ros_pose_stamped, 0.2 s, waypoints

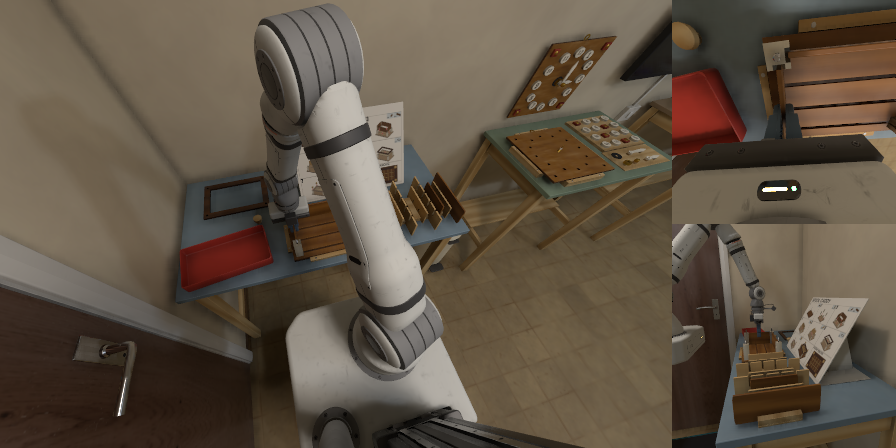R 456 150 67, 0 0 -100, 0 -100 0, 4. Base. Camera -7 132 738, 54 -15 -83, -26 -97 0
pose: {position: {x: 0.4556, y: 0.1503, z: 0.0668}, orientation: {x: 1.000, y: -0.002, z: -0.002, w: 0.001}}
gripper: {position: 0.0045}
base: {forward: 0.0000, left: 0.0000, turn_left: 0.000}

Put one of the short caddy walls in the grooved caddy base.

pose: {position: {x: 0.4547, y: 0.1506, z: 0.0616}, orientation: {x: 1.000, y: -0.002, z: -0.003, w: 0.001}}
gripper: {position: 0.0000}
base: {forward: -0.0001, left: 0.0000, turn_left: 0.000}
